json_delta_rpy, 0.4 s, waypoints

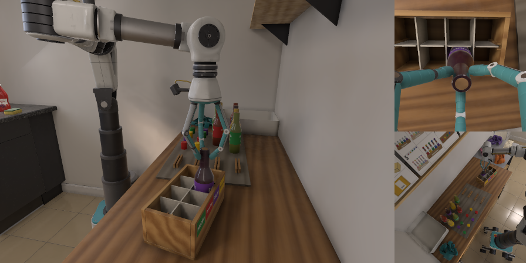R 403 -677 193, 1 1 -100, 86 50 2, 27, tips 0 -18 199, 18 11 199, -17 11 200. Base. Camera 301 -1200 427, 15 94 -30, 99 -15 1

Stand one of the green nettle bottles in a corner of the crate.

{"arm": {"position": {"x": 0.7, "y": 1.0, "z": 34.8}, "rotation": {"roll": -0.4, "pitch": 0.7, "yaw": 0.4}, "grip": 0.30, "thumb": {"thumb_x": 0.0, "thumb_y": -14.3, "thumb_z": 0.2}, "index": {"index_x": 10.8, "index_y": 5.7, "index_z": 0.1}, "middle": {"middle_x": -10.9, "middle_y": 6.1, "middle_z": -0.4}}, "base": {"forward": 0.0, "left": -0.7, "turn_left": 0.0}}
